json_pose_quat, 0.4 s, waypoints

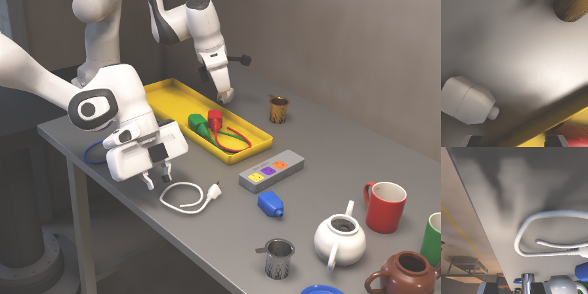R 775 139 74, 56 6 -82, -11 99 0, 28. L 468 550 77, 13 25 -96, 90 -43 1, 54. Camera 1733 -436 861, -67 52 -53, 60 80 4
{"right": {"position": [0.775, 0.139, 0.074], "rotation": [0.297, -0.051, 0.953, 0.015], "gripper": 0.028}, "left": {"position": [0.468, 0.550, 0.077], "rotation": [0.072, -0.837, -0.529, -0.121], "gripper": 0.054}}

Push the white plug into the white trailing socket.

{"right": {"position": [0.784, 0.146, 0.072], "rotation": [0.325, -0.089, 0.941, 0.030]}, "left": {"position": [0.459, 0.561, 0.075], "rotation": [0.092, -0.748, -0.647, -0.112]}}
